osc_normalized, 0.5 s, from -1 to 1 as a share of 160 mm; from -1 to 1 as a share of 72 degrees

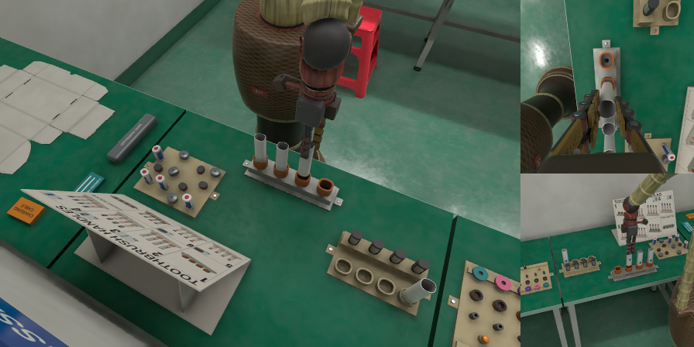R 439 280 190, -1 1 -100, 100 5 -1, 24. Base. Camera 895 424 787, -47 -29 -84, -50 86 -2

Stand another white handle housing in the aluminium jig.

[0.006, 0.007, -0.032, 0.000, 0.000, 0.000, 0.81, 0.000, 0.000, 0.000]
